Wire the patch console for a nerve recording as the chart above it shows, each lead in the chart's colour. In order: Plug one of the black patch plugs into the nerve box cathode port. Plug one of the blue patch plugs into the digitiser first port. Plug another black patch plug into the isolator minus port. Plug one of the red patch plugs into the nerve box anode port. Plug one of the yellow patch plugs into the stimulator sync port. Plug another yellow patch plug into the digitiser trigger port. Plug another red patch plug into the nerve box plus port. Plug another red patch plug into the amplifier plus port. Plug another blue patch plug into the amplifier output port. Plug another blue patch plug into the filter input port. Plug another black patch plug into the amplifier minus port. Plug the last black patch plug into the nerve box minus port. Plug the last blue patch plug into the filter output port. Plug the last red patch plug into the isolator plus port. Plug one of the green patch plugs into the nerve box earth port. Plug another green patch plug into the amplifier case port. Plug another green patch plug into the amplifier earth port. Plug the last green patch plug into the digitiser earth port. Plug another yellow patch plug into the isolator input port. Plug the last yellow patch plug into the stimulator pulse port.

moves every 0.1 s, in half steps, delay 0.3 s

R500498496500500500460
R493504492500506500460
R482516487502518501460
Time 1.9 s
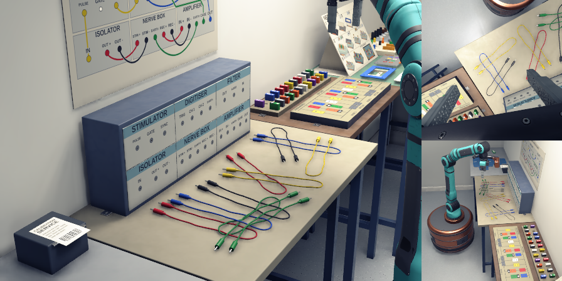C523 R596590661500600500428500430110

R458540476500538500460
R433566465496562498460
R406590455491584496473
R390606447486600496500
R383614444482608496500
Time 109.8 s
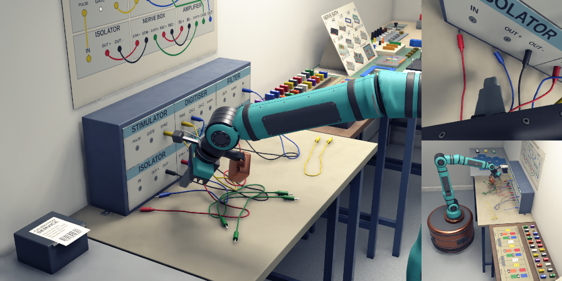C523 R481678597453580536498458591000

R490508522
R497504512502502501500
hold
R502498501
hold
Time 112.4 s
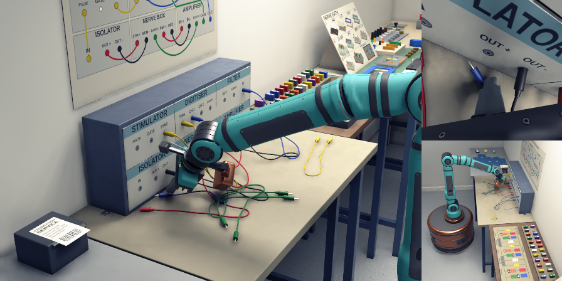C523 R472689610452578541502454589000

R525454470452516500500
R520452476446520504500
R513458482447520504500
R507472485463514505500
R503484493
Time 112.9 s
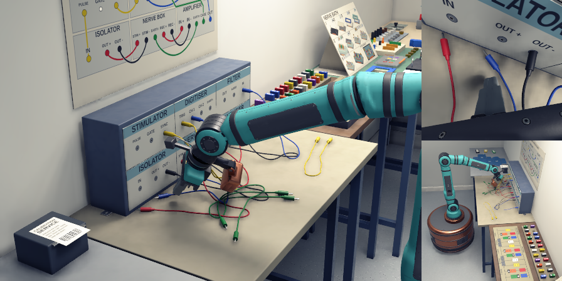C523 R477685602455584530506470595000

hold
hold
hold
hold
R492504507507480499517
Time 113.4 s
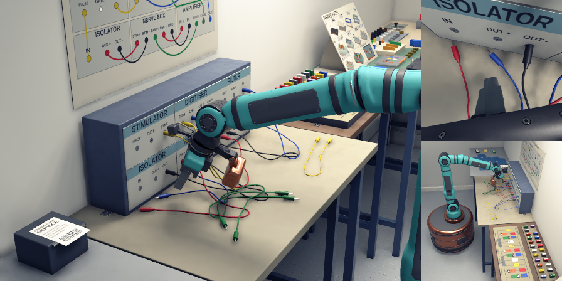C523 R478681600455588516514489598000

R479510517512462497500
R466520526516444499500
R457530531516436499500
R460536530513446500500
R467536524509462500500
R477530516504478500500
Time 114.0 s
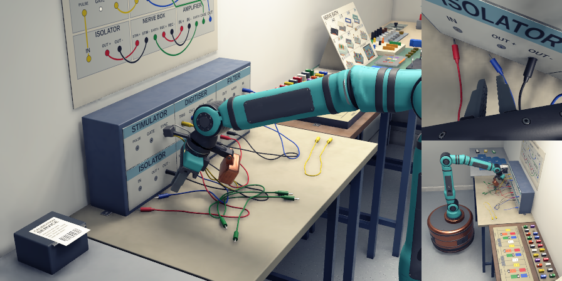C523 R475683603453588512494484598017

R487522509
R494514504
hold
hold
hold
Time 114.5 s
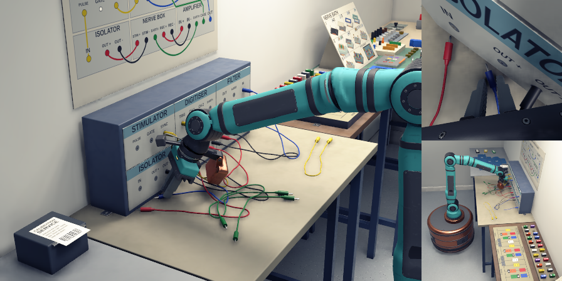C523 R469690606451587506473479594017

hold
R500498500500500500483
R500500500
hold
hold
hold
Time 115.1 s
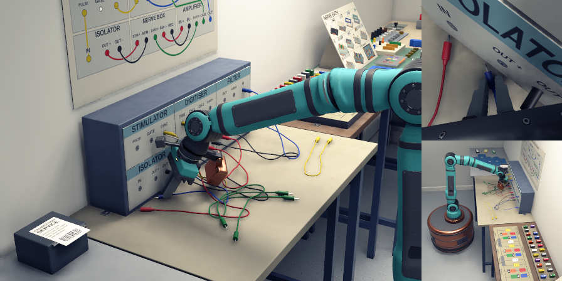C523 R469690607451587506473479594011

hold
R504494495498502499500
R510486492498506499500
R523472478500514500500
R541454464500522500500
R560438446501532498500
R580426436497538497500
R599416433493542497500
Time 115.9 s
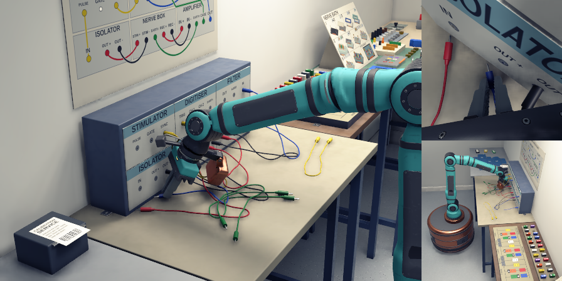C523 R470689606452587506475479595010

R615406441486542496500
R628398460481542498500
R633396484478542499500
R630402523478542499500
R624408561480542500500
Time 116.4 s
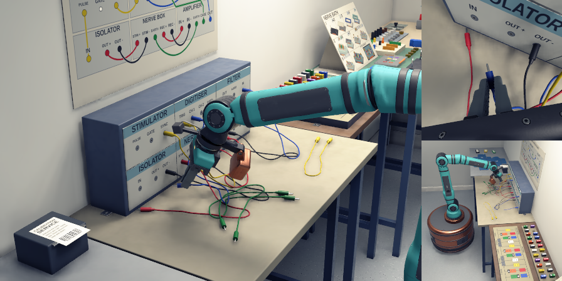C523 R485675595456588516499482598010

R612418596484540501500
R601426619488538503500
R589438631492534503500
R574450635497528503500
R561464636499522502500
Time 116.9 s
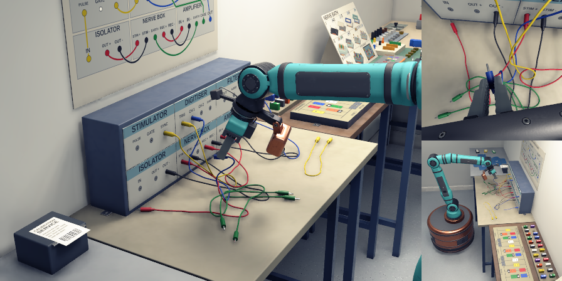C523 R509657600460590515527496596010

R548474635499518502500
R543480632501514503500
R538482623502512501500
R531486600502510501500
R522488572
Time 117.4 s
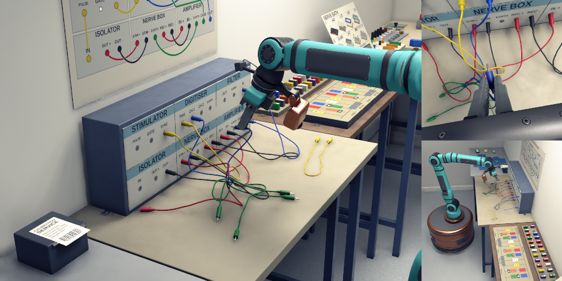C523 R523648625462590519544500590010

R513494543502504501500
hold
hold
hold
hold
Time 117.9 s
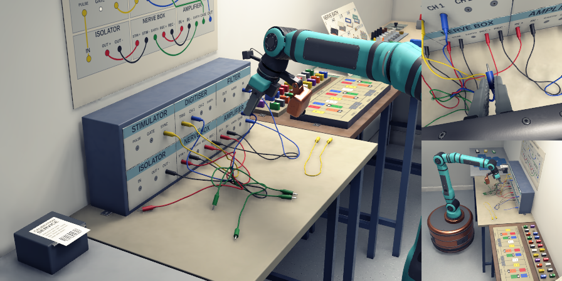C523 R528645644462590521550500587010

hold
R500498509
R502498521500502500500
R500500544502504501500
R498502565
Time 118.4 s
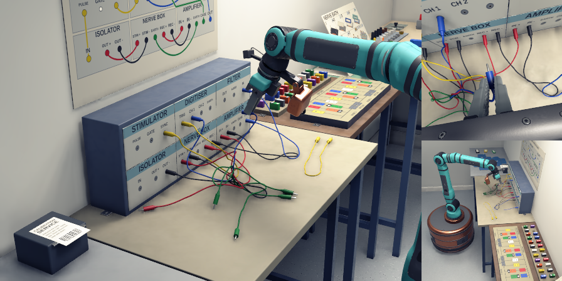C523 R528645646462590522550500587010

R500502581502504501500
R499504592501504503500
R498504591501504503500
R497504589
R493504583502502501500
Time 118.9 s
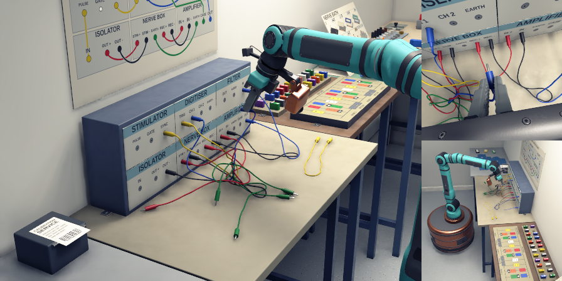C523 R528646654462590523551500586010

R488506578
R483506569
R479508556
R479506541
R481504527
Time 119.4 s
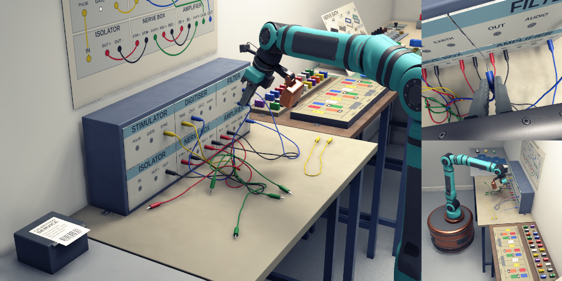C523 R526647672462589523553500585010

hold
hold
hold
hold
hold
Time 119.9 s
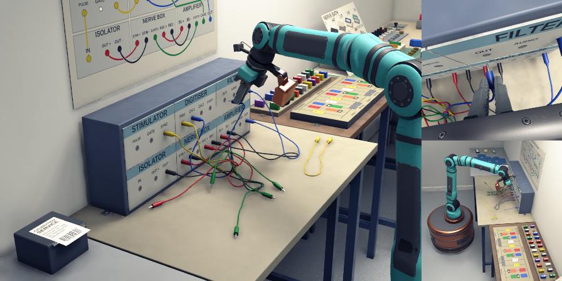C523 R522649680462589524553500585010

hold
R494498504
R489498510
R483498514501500498500
R483498514
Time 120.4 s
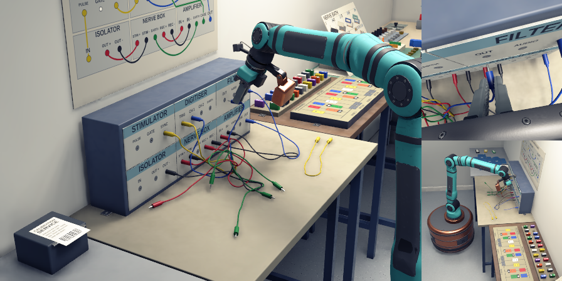C523 R522649680461589524553500585010

R482498511502500501500
R482496511
R479498512503500503500
R475498515505500504500
hold
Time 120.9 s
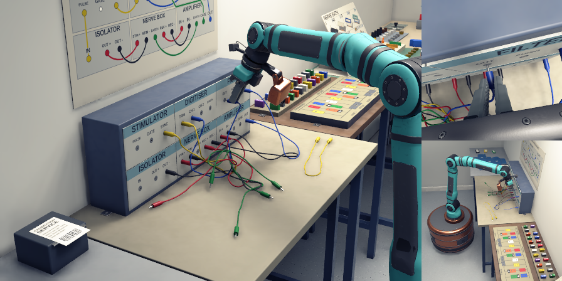C523 R519649683462589524553500585010

hold
R496498505501502503500
R503498499500502500500
R505498498
hold
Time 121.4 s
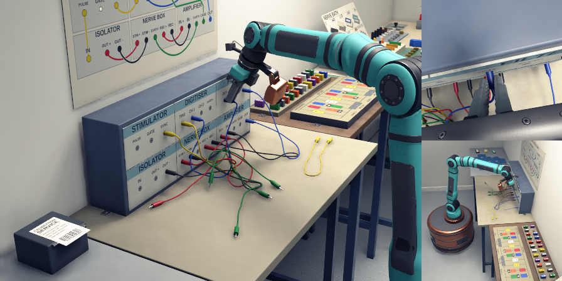C523 R516649684462589524553500585010

hold
hold
R503498499500500500515
hold
hold
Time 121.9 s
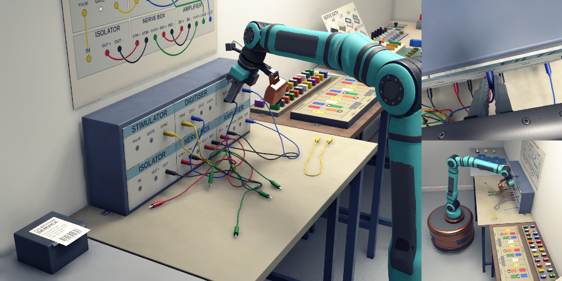C523 R516649684462589524553500585010

hold
R503494497
R505486494
R512476484
R520464465500498500500
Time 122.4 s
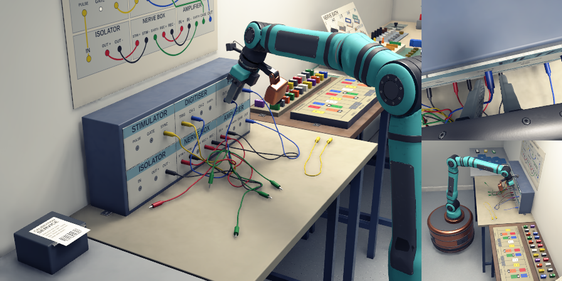C523 R517649684462589524553500585025

R527458431500494500500
R533456394500490500500
R527466356500482500500
R512478327500476500500
R489490308501468498500
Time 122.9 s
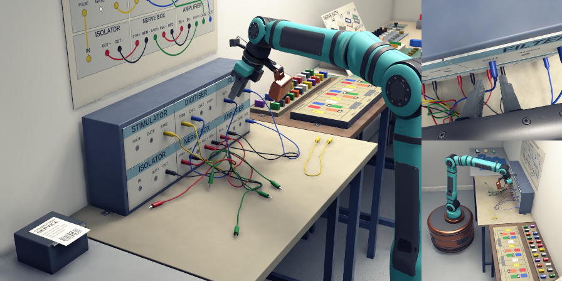C523 R520644678461589523552500585025

R469500296501462498500
R454512294499458497500
R442522297499454497500
R428536313500454500500
R414552333502454501500
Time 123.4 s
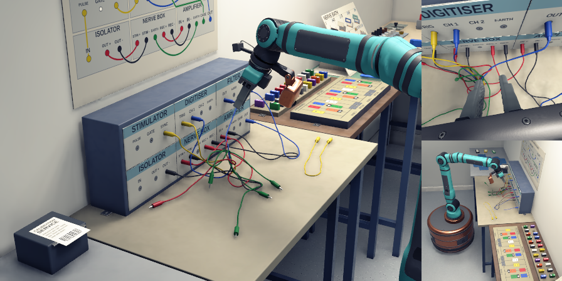C523 R520641644458589517535499593025

R401566351504454502500
R390578366504454502500
R388582380505456504500
R388584398504460506500
R394586425504466506500
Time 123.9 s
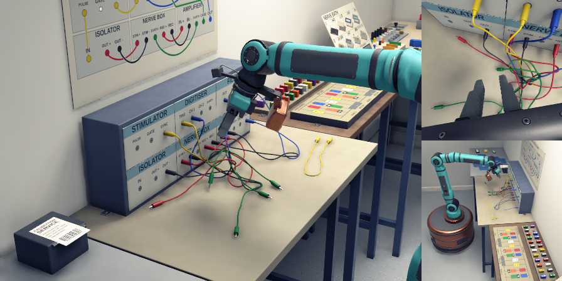C523 R506650610455589505506497600025

R399586456504474506500
R406586483504480506500
R412584504504484506500
R426572512504488506500
R443556513
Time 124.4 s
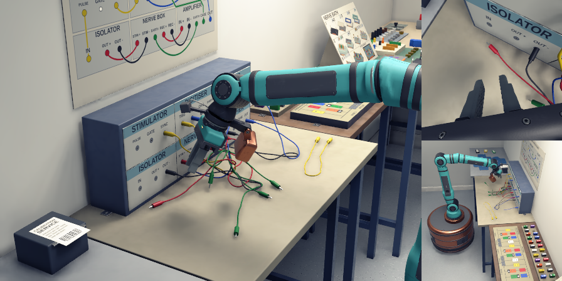C523 R487665594453588497484494599025

R465536510503496503500
R482518505501498503500
hold
hold
hold
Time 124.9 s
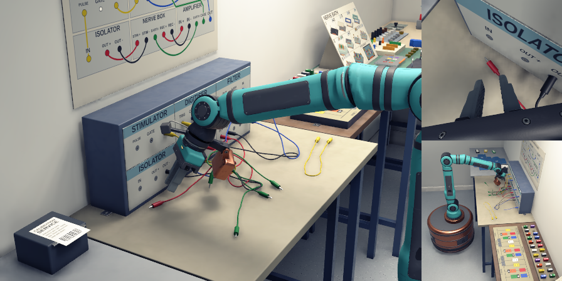C523 R473679595451587495476492597025

R488510501500498500500
R473524501500496500500
R460544501500494500500
R453556501500494500500
R465552499
R479540497
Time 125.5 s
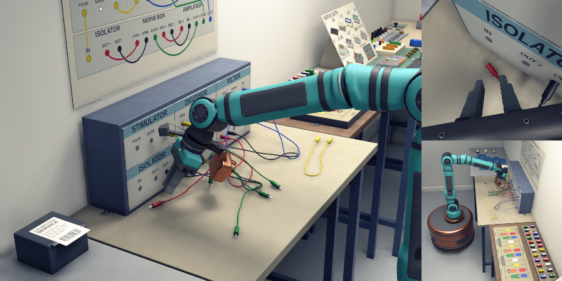C523 R471680595450586495475491597025

R495522497
hold
hold
hold
hold
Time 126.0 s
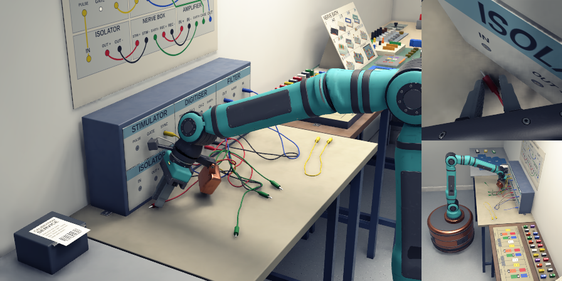C523 R464690595450586494473491596025

R502498501500500500475
hold
hold
hold
hold
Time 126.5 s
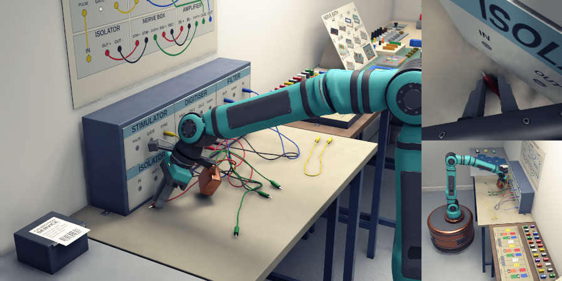C523 R464691595450586493473491596012

hold
R507490499496508500500
R513482500490518498500
R524464500480536495500
R534450503469554495500
R543444507459572499500
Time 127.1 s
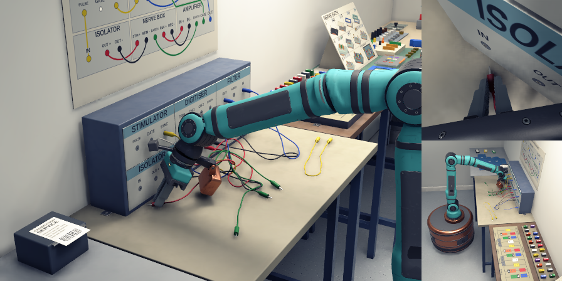C523 R464691595450586493474492596010

R547444513450584503500
R537454524451588510500
R522464532455584517500
R506478534466568517500
R497488531477550516500
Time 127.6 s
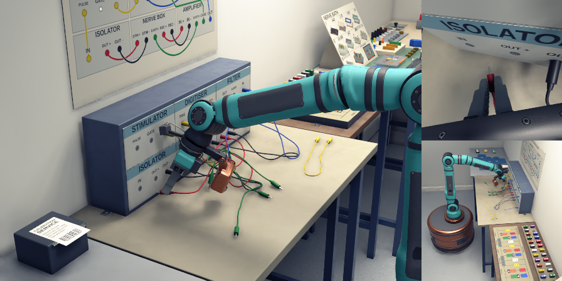C523 R471682597449586494516516597010

R494494522489530510500
hold
hold
hold
hold
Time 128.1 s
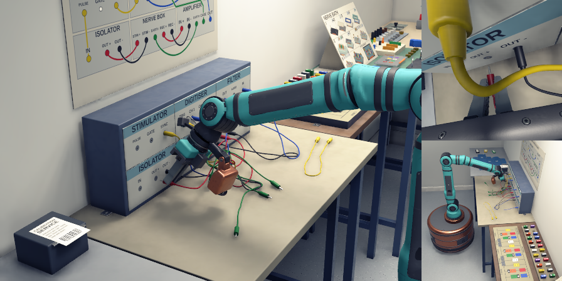C523 R472679602440580499548537579010

R495496502
R488496508
R482498510
R482498511
R482496511501500503500
R481496513501502503500
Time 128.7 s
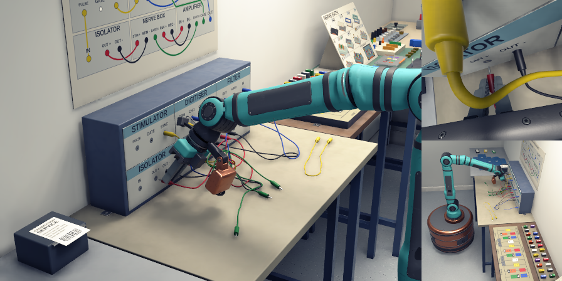C523 R471678603439580500549537579010

R478498514502502505500
R477498516
R478498514504502506500
R482498511
R497498503502502501500
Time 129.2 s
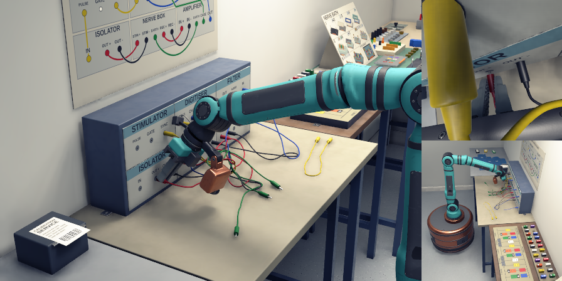C523 R467678605439579500549538579010

R503498497500500500500
hold
R505498498500500500500
hold
hold
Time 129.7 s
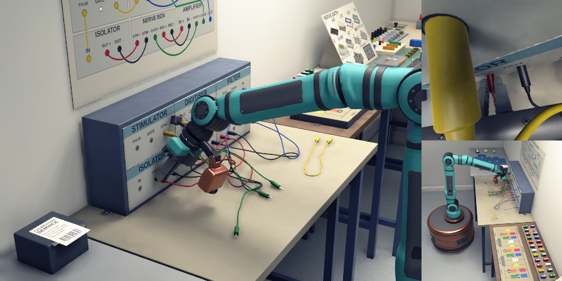C523 R466678606439579500549538579010

hold
R503498497500500500512
hold
hold
R503496499
R504494500
